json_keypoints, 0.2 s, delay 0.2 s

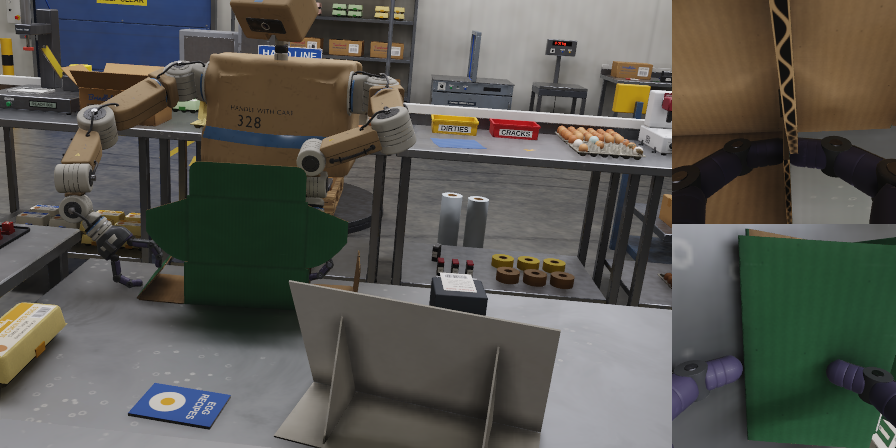R 425 -218 35, -10 73 -68, -9 67 73, 54, tips 0 -35 135, 0 35 136. L 404 168 55, 37 5 -93, -13 99 0, 0, tips 0 9 129, 0 -5 131. Base. Camera 1950 437 693, -95 -13 -30, -15 99 6
{"right": {"points": [436.2, -305.8, 116.6, 427.8, -243.2, 8.0, 421.3, -193.6, 62.2], "thumb": [0.0, -35.0, 134.9], "index": [0.0, 35.3, 135.8]}, "left": {"points": [359.4, 161.6, 166.0, 402.9, 177.5, 54.8, 405.5, 157.6, 54.8], "thumb": [0.0, 9.0, 129.0], "index": [0.0, -5.3, 130.5]}, "base": [0.0, 0.0, 0.000]}

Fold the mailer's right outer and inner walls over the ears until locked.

{"right": {"points": [434.0, -287.3, 122.0, 425.5, -224.9, 12.8, 418.8, -173.6, 69.8], "thumb": [0.0, -37.2, 135.0], "index": [0.0, 36.4, 136.3]}, "left": {"points": [360.3, 161.7, 162.1, 403.0, 178.1, 50.6, 405.6, 157.8, 50.6], "thumb": [0.0, -2.9, 122.6], "index": [0.0, 16.7, 111.6]}, "base": [-0.1, 0.0, 0.000]}
